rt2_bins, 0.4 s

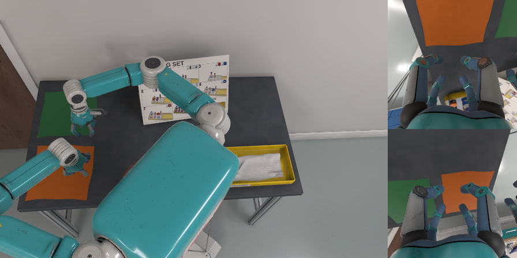R 478 -60 988, -10 13 -99, 15 98 12, 45, tips 0 -29 123, 29 0 123, 0 29 123, -29 0 123. L 384 66 986, 10 -14 -99, 98 -15 12, 45, tips 0 29 123, 29 0 123, 0 -29 123, -30 0 123. Base. Camera -175 241 2167, 23 -43 -87, -80 -59 8

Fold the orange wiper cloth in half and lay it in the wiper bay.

0 125 129 83 128 127 124 165 128 128 128 128 128 128 128 128 128 128 128 128 126 132 83 129 127 125 165 128 128 128 128 128 128 128 128 128 128 128 128 129 127 134
